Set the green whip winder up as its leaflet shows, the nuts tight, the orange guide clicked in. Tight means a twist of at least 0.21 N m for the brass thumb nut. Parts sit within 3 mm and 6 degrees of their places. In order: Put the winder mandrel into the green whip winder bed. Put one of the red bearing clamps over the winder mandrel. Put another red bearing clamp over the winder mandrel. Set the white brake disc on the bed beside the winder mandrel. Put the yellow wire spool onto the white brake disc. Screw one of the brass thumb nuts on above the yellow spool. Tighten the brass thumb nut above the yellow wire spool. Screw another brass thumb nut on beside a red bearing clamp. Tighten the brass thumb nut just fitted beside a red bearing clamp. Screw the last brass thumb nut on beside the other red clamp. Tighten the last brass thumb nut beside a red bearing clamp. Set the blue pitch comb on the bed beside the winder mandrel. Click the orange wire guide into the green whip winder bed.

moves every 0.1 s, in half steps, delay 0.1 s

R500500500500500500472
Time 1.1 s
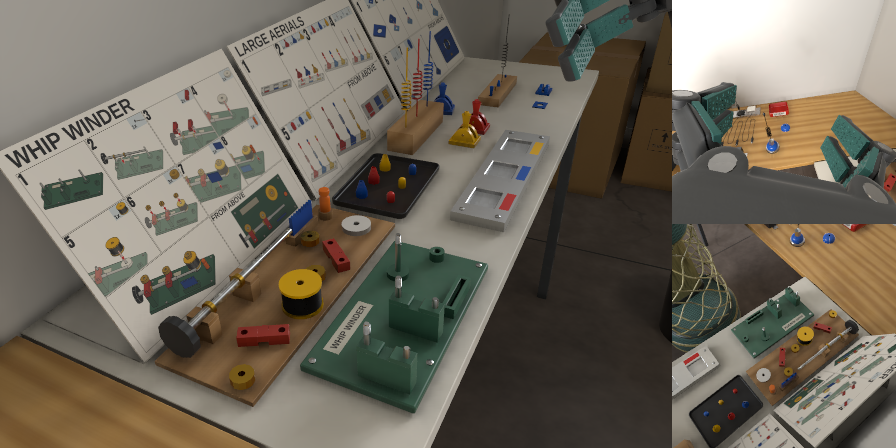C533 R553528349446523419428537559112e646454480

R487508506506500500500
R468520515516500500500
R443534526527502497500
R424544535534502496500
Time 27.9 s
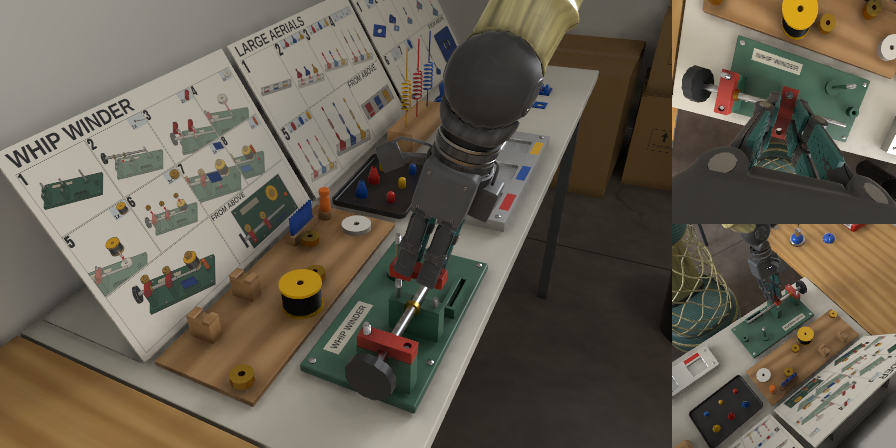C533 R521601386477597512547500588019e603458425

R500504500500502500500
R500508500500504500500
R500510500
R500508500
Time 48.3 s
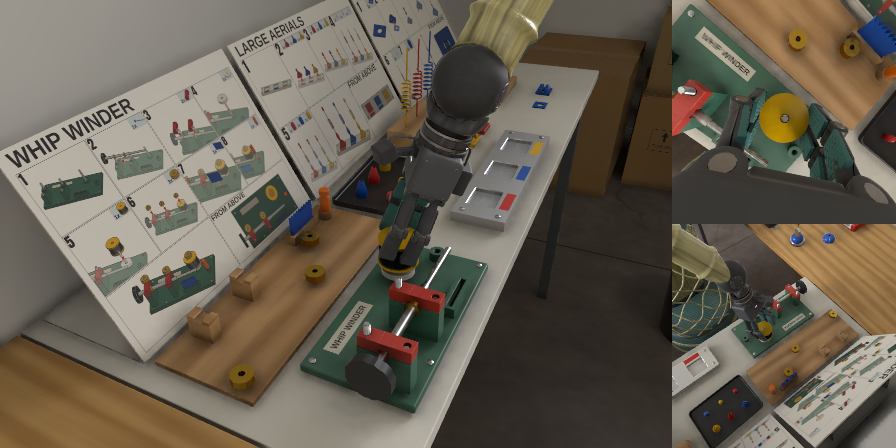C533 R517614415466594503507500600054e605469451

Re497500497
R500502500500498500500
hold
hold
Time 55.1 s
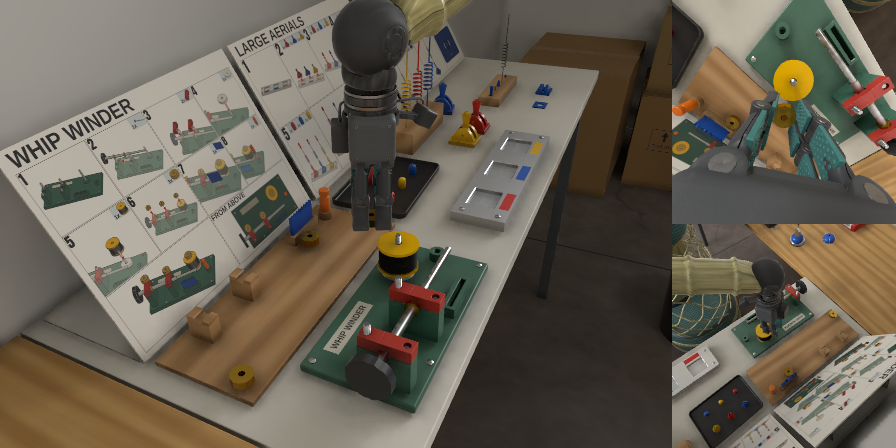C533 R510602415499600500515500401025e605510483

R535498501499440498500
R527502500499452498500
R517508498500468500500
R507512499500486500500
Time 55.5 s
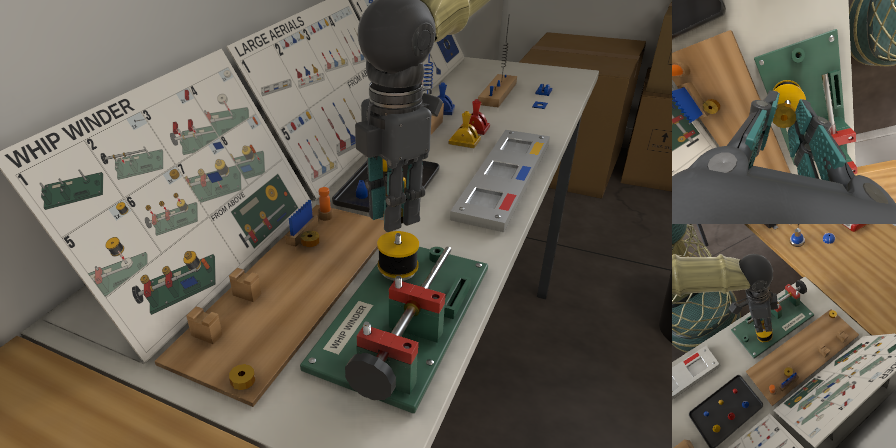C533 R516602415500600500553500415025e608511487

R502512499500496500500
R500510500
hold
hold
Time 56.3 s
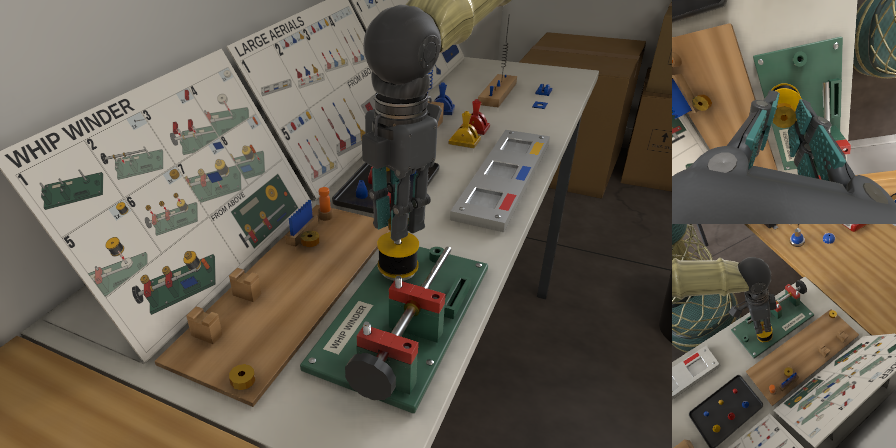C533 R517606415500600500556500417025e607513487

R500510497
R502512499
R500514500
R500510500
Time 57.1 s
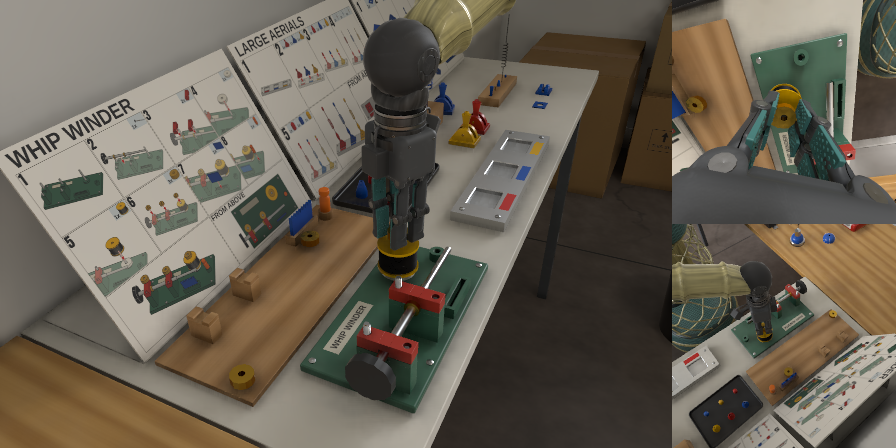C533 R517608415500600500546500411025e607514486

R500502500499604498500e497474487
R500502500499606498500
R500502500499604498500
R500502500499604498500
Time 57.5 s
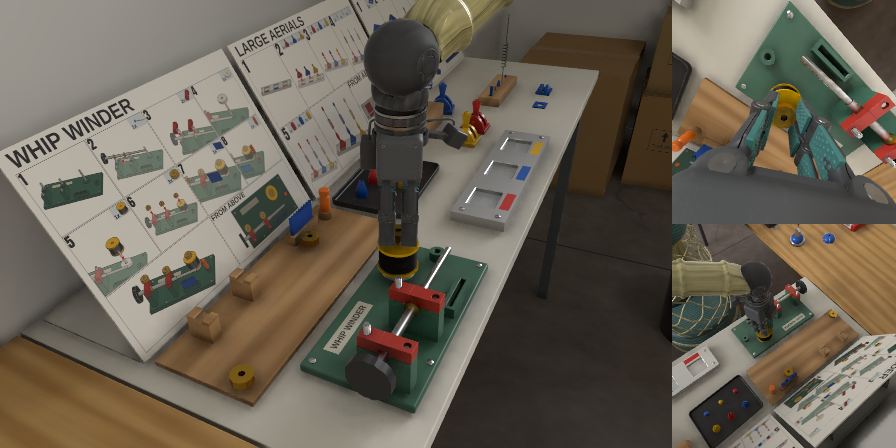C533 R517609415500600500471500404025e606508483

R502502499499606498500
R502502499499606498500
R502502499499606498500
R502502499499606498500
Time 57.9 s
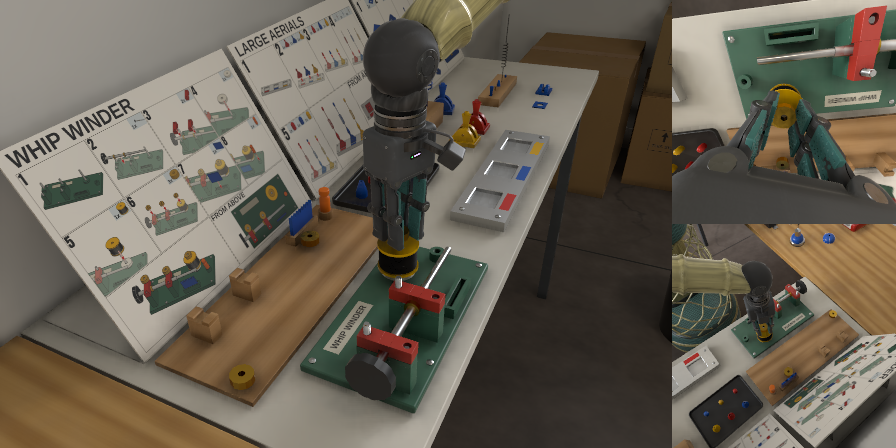C533 R517609415500600500412500453025e605503480

R500502497499604498500
R500502497500604500500e496466477
R500502497500606500500
R500502497497608500500
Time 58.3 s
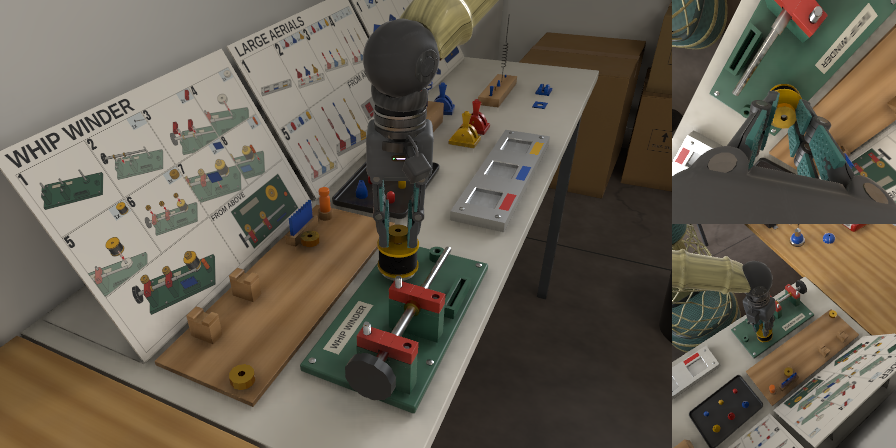C533 R517609415500600500404500529025e605496476

R502502499497610500500e496464471
R500502497500610500500
R500502497500610500500
R500504497499610498500
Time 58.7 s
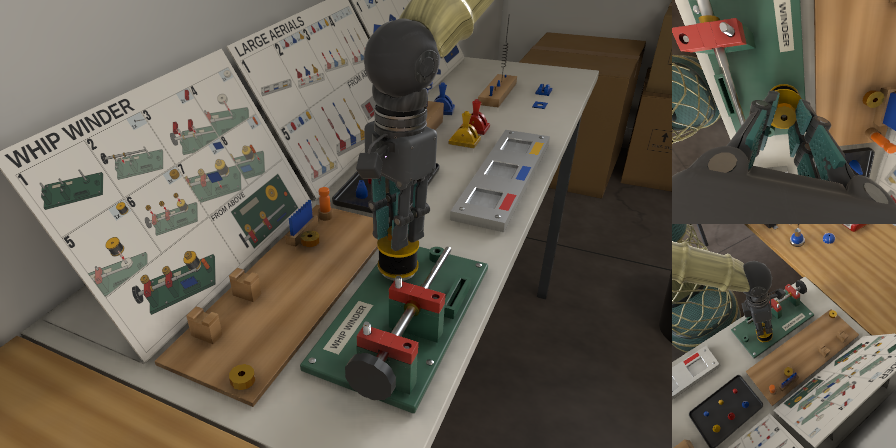C533 R517609415499600500456500590025e604488469

R500504497499610498500e492460454
R500504497499610498500
R500504497499610498500
R500504497499610498500e492462443
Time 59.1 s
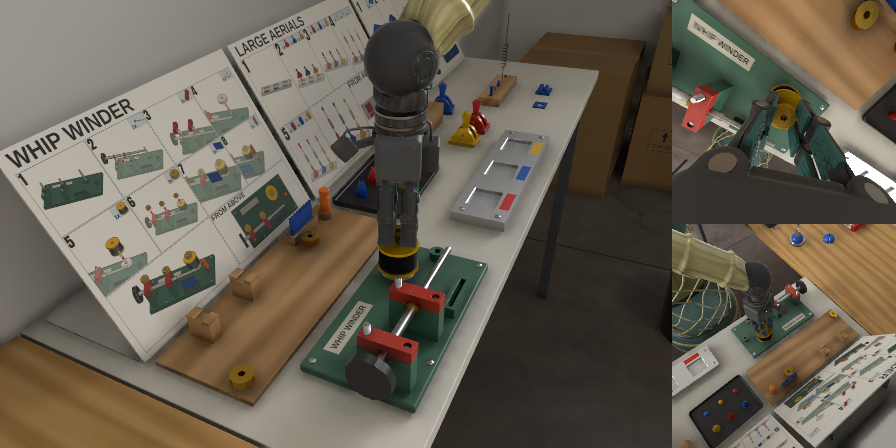C533 R517609415500600500536500593025e603479460

R500504497499610498500
R500504497499610498500
R500504497499610498500
R500504497500610500500e491466426
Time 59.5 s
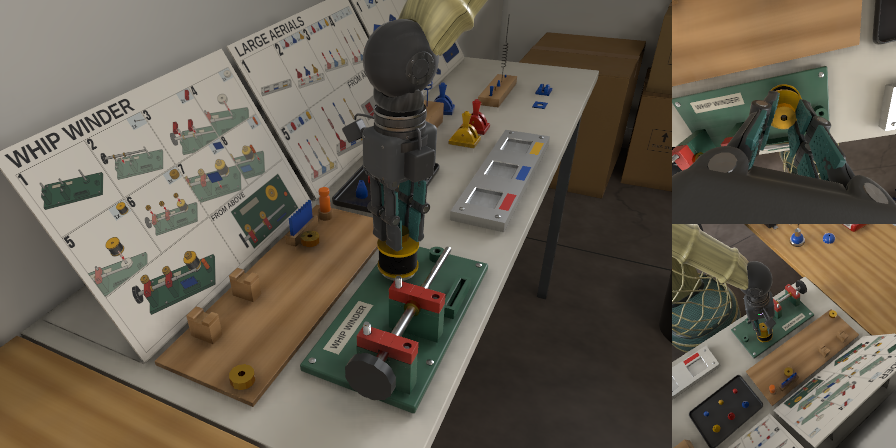C533 R517609415500600500593500537025e601472447

R502504496502610499500
R502504496500610497500
R502504496499612498500e491476420
R502504496500610497500
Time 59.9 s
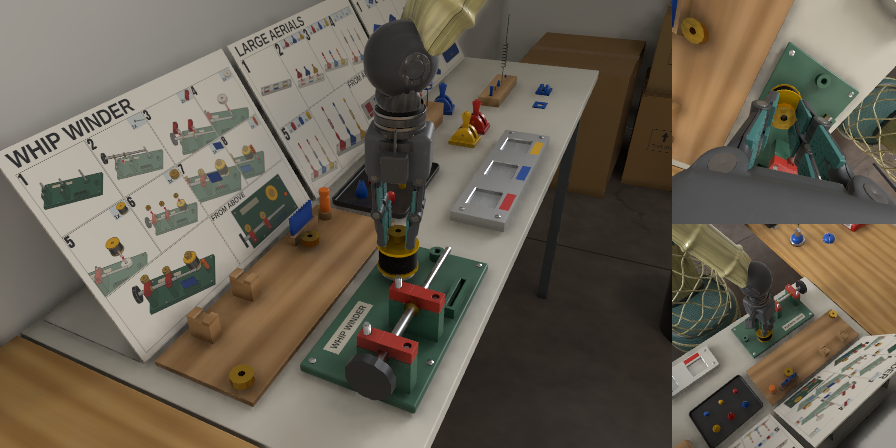C533 R516608415499600500590500457025e600465431

R502504496500610497500e491490439
R502504496500608497500e495498470
R502504499499590498500e496502493
R500504497499548498500
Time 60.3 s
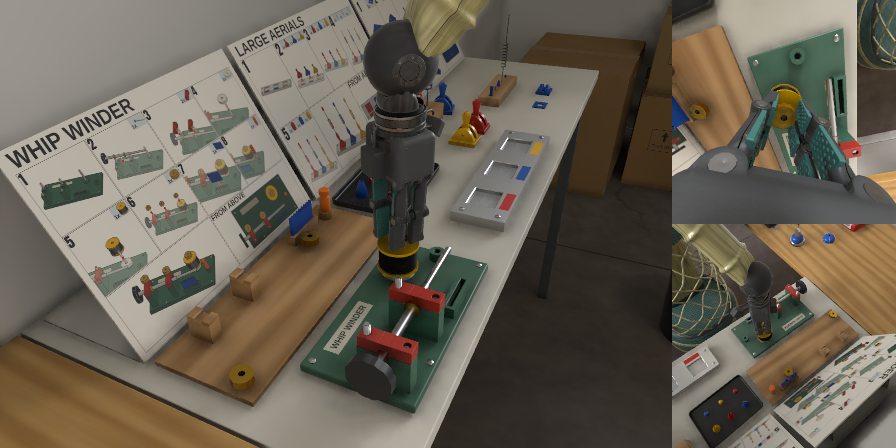C533 R516608415499600500536500407025e599463423

hold
R502504496
hold
R502504496499500498512
hold
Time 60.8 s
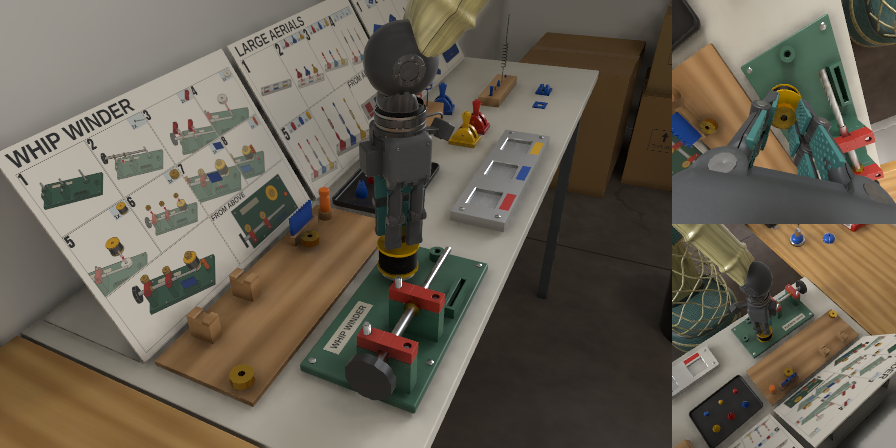C533 R516608415500600500529500404025e599463422

R500504497
R500500500500498500500
R500498500500482500500
R500498500500440500500
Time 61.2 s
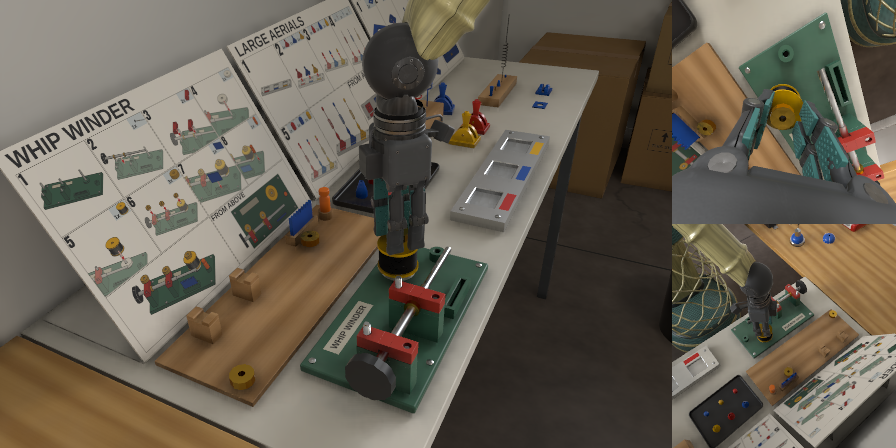C533 R517609415500600500531500405037e599464424

R498500501500404500500
R498500504500392500500
R500500500500390500500
R502498499501390502500
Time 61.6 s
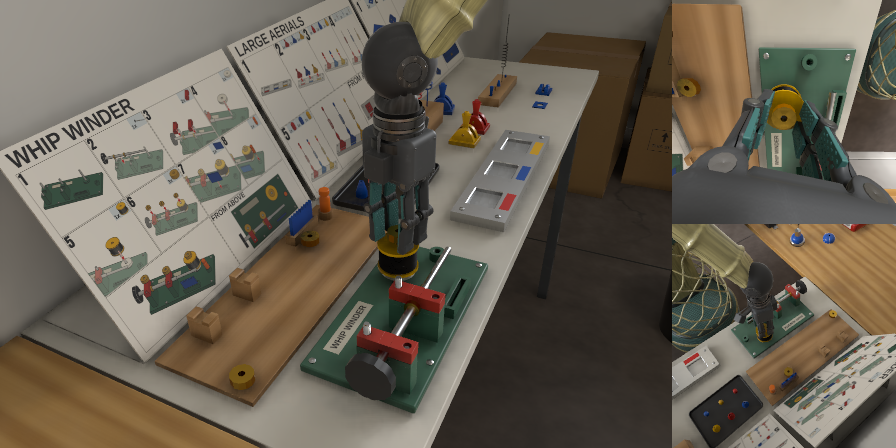C533 R516609415501600500584500446037e600468439

R502500499498390501500
R500500500498390501500e507536568
R498500501500390500500
R499498498501390502500
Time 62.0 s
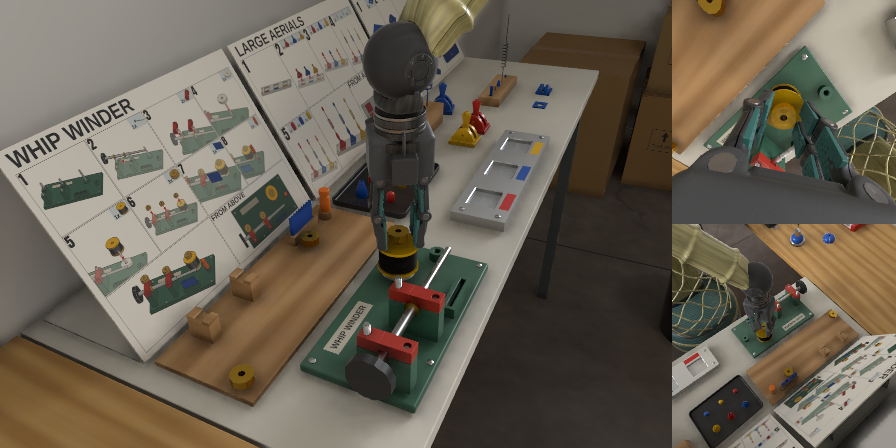C533 R517609415500600500597500525037e602476454

R502500499500390500500
R501500502500390500500e505540551
R500500500500392500500
R500500497500390500500
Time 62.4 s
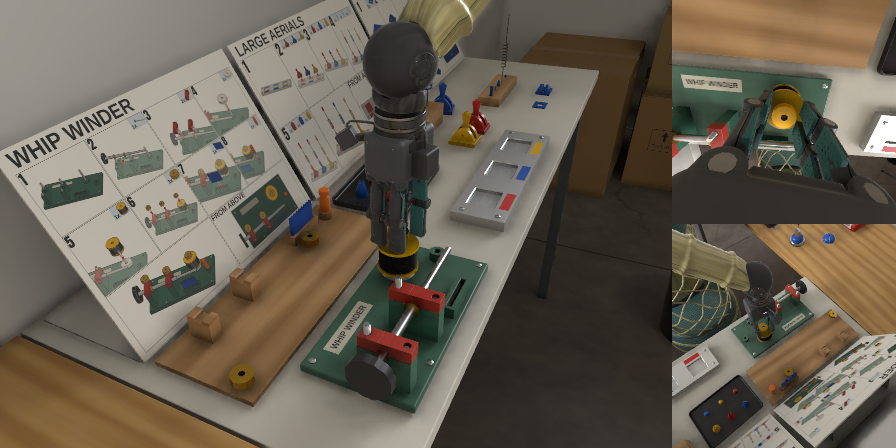C533 R517609415500600500547500588037e603484465

R500500500500390500500
R500500500498390501500
R500500500498390501500e505534530
R499500498501390502500
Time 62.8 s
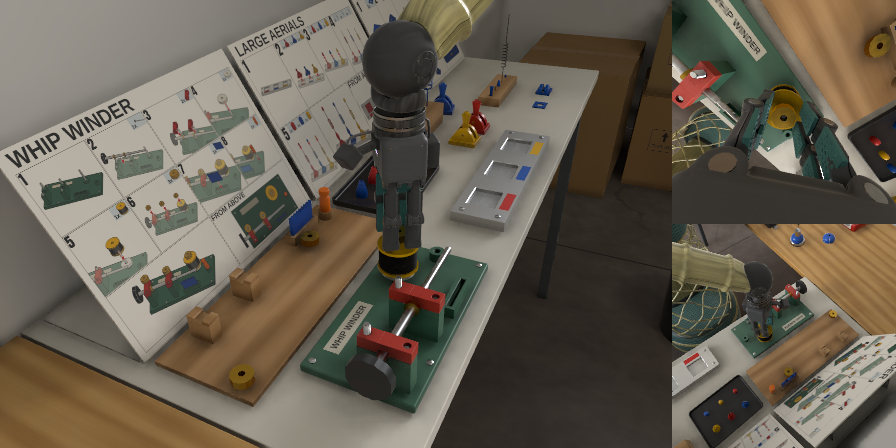C533 R517609415500600500467500595037e604493474

R500500497501392502500
R502500499500394500500
R501500502500394500500
R500500500501394502500
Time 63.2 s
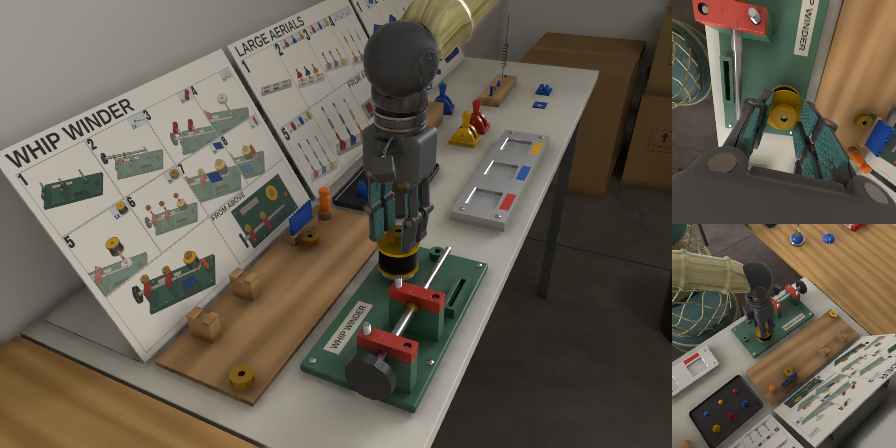C533 R517609415500600500409500542037e605500479

R500500497501394502500
R500500500500396500500
R500500500500396500500
R500500500500396500500
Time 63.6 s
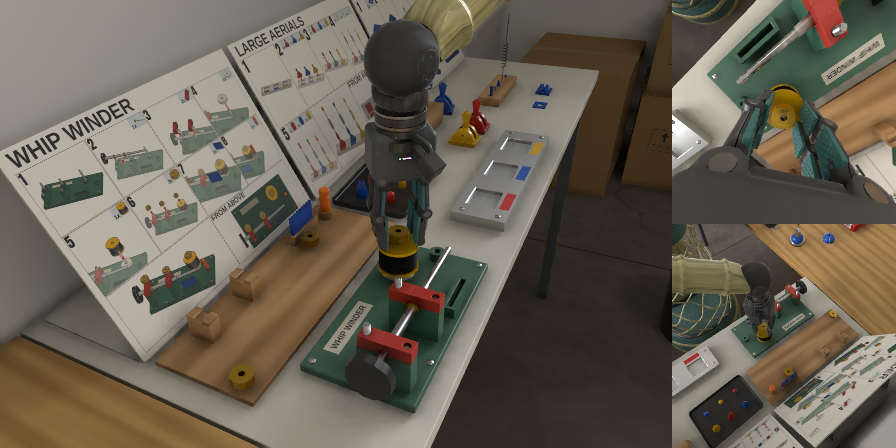C533 R517609415500600500406500466037e606507483

R500500500501394502500
R500500500501394502500
R500500500503394500500
R500500497502396499500
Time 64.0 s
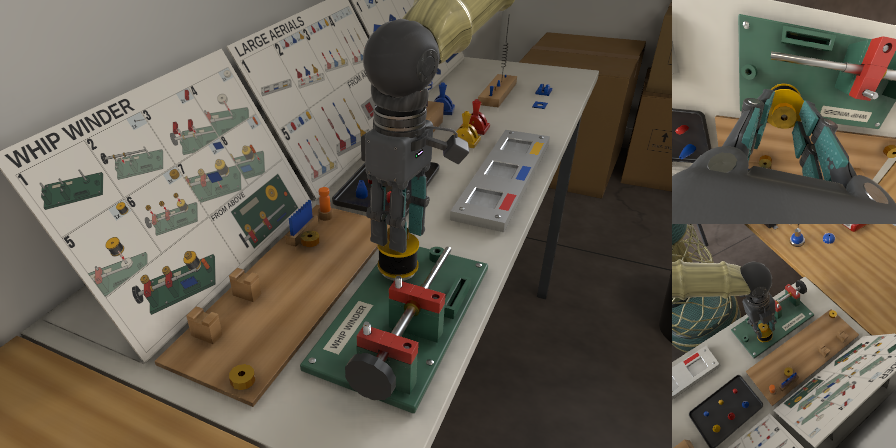C533 R517609415500600500458500409037e606512485

R500500497500396500500
R500500500500396500500
R501500502501394502500
R500500500501422502500e505524512
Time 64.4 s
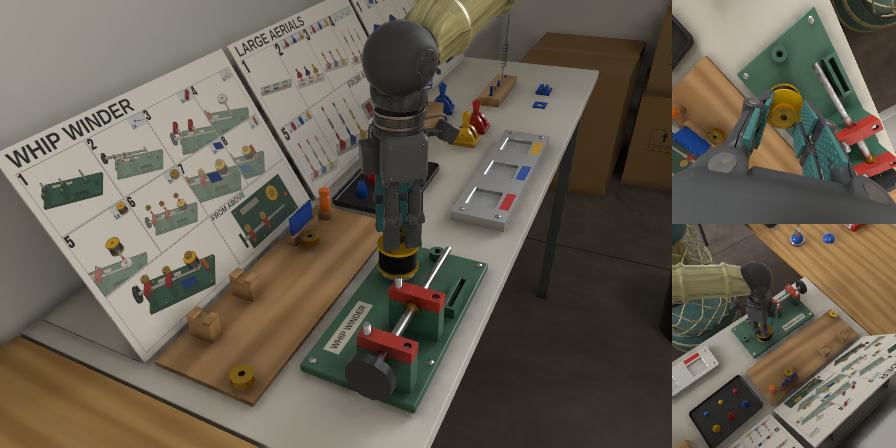C533 R517609415501600500534500406037e607516487

R499498498500464500500
hold
hold
R502500499500502500463
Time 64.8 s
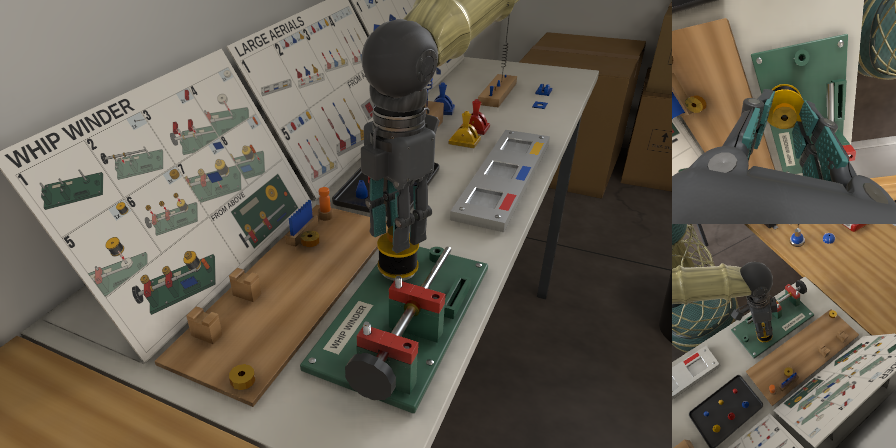C533 R516609415500600500557500418037e607519488

hold
hold
hold
hold
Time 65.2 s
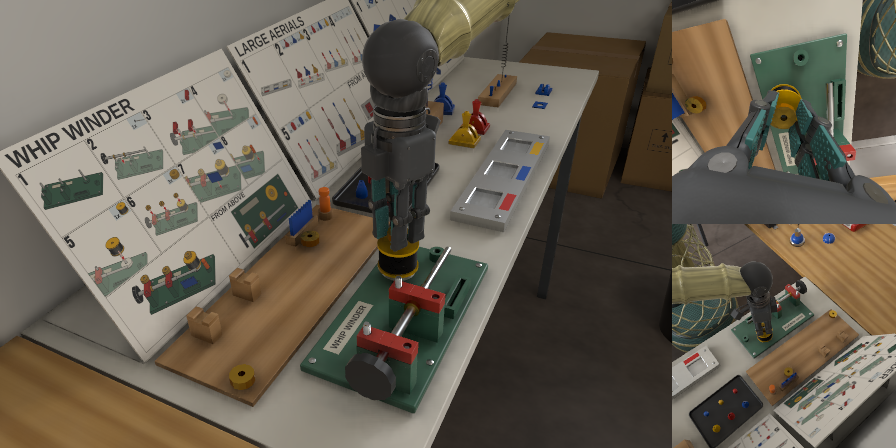C533 R517609415500600500556500417026e607519488

R500500500500526500500
R500500500500568500500
R500500500500598500500
R500500500500604500500
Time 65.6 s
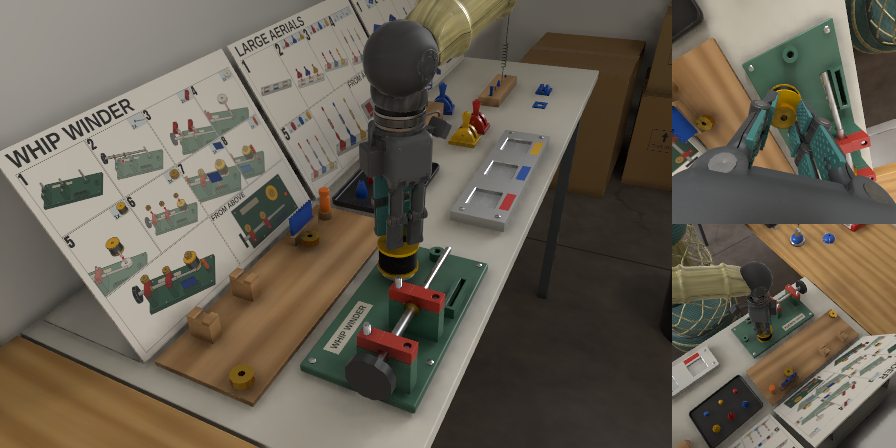C533 R517609415500600500517500401026e607516487

R500500500500604500500
R500500500499604498500
R500500500499606498500
R500500500500606500500
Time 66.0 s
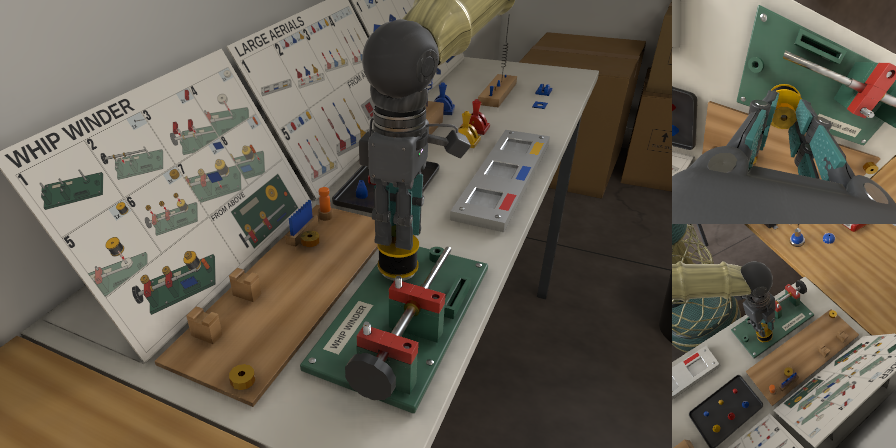C533 R517609415500600500443500418026e606512485

R500500500500606500500
R500500500500606500500
R500500500500604500500
R500500500500604500500
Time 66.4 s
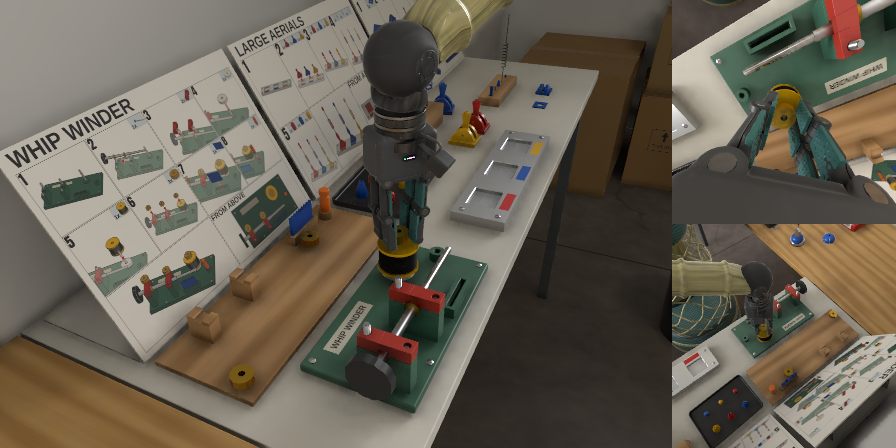C533 R517609415500600500402500483026e606507483

R500500500500606500500
R500500500500606500500
R500500500500604500500
R500500500500604500500
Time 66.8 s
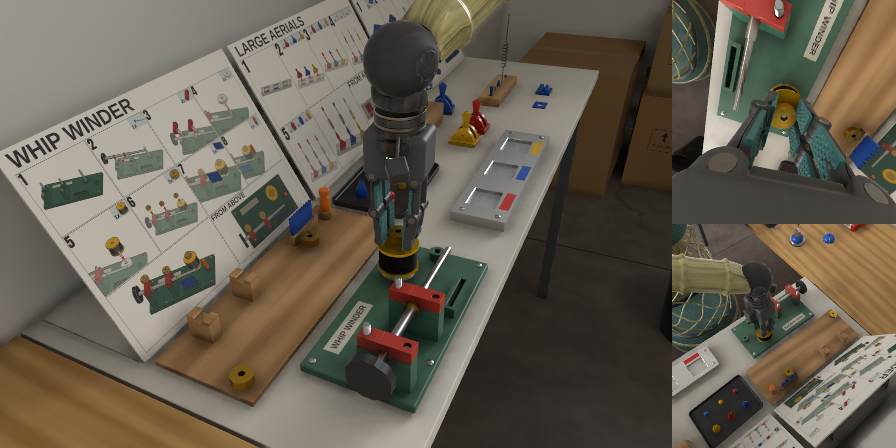C533 R517609415500600500418500557026e605502480

R500502500499606498500
R500502500499606498500
R500500500500606500500
R500500500500606500500
